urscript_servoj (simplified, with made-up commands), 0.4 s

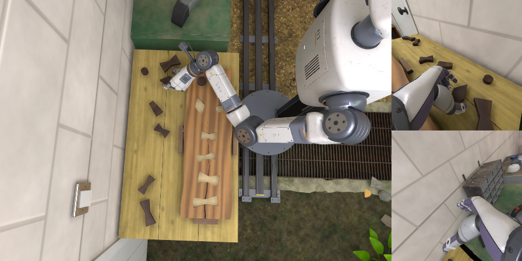R joints 56 46 -28 138 21 -110 126, 538 -251 1280, 82 36 -45, 40 -92 1, 96, tips 15 -12 123, 21 106 124, 4 106 125, -13 107 122, -28 104 102. L joints 36 -2 -57 81 -19 -91 124, 613 -39 896, 50 -30 -81, -51 -86 0, 39, tips 15 -10 124, 15 -83 125, 6 -44 74, -10 -40 66, -21 -39 60. Torso joints 763. Base. Camera 492 375 1974, 0 -17 -98, -100 -3 1
right: servoj([0.9827, 0.8085, -0.4965, 2.4062, 0.3729, -1.9278, 2.2037])
right: rq_move(0)
right: set_thumb([0.015, -0.012, 0.123])
right: set_index([0.021, 0.106, 0.124])
right: set_middle([0.004, 0.106, 0.125])
right: set_ring([-0.013, 0.107, 0.122])
right: set_little([-0.028, 0.104, 0.102])
left: servoj([0.6267, -0.0266, -0.9937, 1.4216, -0.3320, -1.5844, 2.1726])
left: rq_move(152)
left: set_thumb([0.015, -0.010, 0.124])
left: set_index([0.015, -0.083, 0.125])
left: set_middle([0.006, -0.044, 0.074])
left: set_ring([-0.010, -0.040, 0.066])
left: set_little([-0.021, -0.039, 0.060])
set_torso([0.763])
set_base([0.000, 0.000, 0.0000])

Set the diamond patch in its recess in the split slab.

left: servoj([0.6053, -0.0243, -1.0006, 1.3976, -0.3508, -1.5442, 2.2016])
left: rq_move(178)
left: set_thumb([0.015, -0.016, 0.124])
left: set_index([0.015, -0.075, 0.125])
left: set_ring([-0.010, -0.040, 0.065])
set_base([0.000, 0.000, -0.0002])
